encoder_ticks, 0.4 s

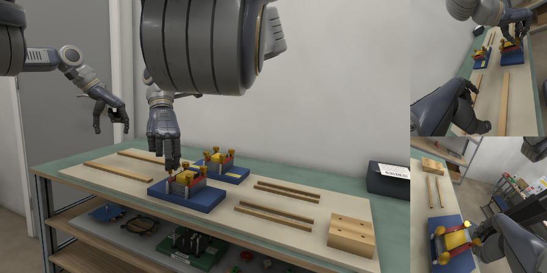R joints -11 97 -110 67 123 -105 -146, 363 25 108, 3 -2 -100, -74 -67 -1, 10, tips 14 33 124, 24 56 125, 5 59 125, -10 43 56, -22 42 51. L joints 84 84 -88 102 106 -62 -36, 435 299 144, 0 -1 -100, -64 77 0, 46, tips 15 -5 125, 15 -88 126, 7 -43 74, -10 -40 66, -22 -39 60. Torso joints 561. Base. Camera -157 -336 329, 86 45 -23, 47 -88 4
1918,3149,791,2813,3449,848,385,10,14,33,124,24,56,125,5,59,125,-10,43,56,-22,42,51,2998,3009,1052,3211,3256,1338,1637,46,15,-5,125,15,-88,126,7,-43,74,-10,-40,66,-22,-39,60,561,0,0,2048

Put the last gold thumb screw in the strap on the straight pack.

1916,3135,788,2810,3437,856,383,0,17,53,116,22,45,121,5,50,120,-11,43,56,-21,41,51,2998,3010,1053,3211,3257,1338,1637,45,15,-5,125,15,-88,126,7,-43,74,-10,-40,66,-21,-39,60,561,0,0,2048
